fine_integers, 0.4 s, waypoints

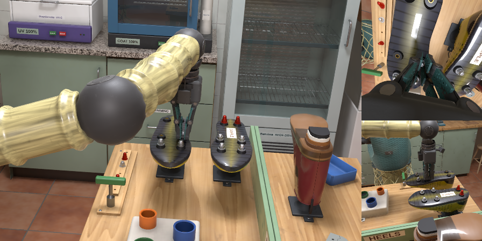R 679 207 177, 0 1 -100, 100 -6 0, 8. Camera 685 -1072 763, -1 92 -40, 100 3 5
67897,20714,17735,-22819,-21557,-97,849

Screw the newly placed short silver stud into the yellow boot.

67862,20738,17838,-29633,-10342,-107,667
